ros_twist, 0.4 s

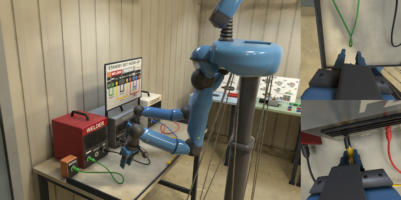R 631 9 940, 41 -3 -91, -7 -100 0, 17. L 408 398 982, 33 -8 -94, -25 -97 0, 34. Base. Camera -243 1452 1713, 42 -86 -29, -89 -45 3

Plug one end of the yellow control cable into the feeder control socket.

right_twist: {linear: {x: -0.001, y: -0.025, z: 0.001}, angular: {x: 0.00, y: 0.00, z: 0.00}}
right_gripper: {position: 0.000}
left_twist: {linear: {x: 0.000, y: 0.000, z: 0.000}, angular: {x: 0.00, y: 0.00, z: 0.00}}
left_gripper: {position: 0.034}
cmd_vel: {linear: {x: 0.000, y: 0.000}, angular: {z: 0.000}}
